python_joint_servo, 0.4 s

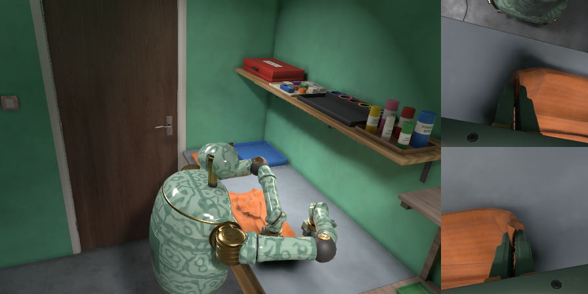R joints 103 24 -99 86 -114 93 32, 551 -93 79, 0 7 -100, 2 -100 -7, 5. L joints 113 -7 -107 101 126 -89 131, 350 -79 81, 0 8 -100, 0 100 8, 4. Torso joints 251. Base. Camera -287 -1055 1107, 33 85 -42, 94 -34 5
right.servo_j([1.794, 0.426, -1.735, 1.502, -1.987, 1.615, 0.563])
right.gripper.move(0.005)
left.servo_j([1.973, -0.126, -1.859, 1.766, 2.193, -1.557, 2.291])
left.gripper.move(0.004)
torso.move(0.251)
base.move(0.000, 0.000, 0.000)

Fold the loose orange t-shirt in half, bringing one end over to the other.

right.servo_j([1.886, 0.330, -1.704, 1.436, -1.940, 1.710, 0.547])
right.gripper.move(0.006)
left.servo_j([2.100, -0.001, -1.801, 1.887, 2.321, -1.602, 2.282])
left.gripper.move(0.005)
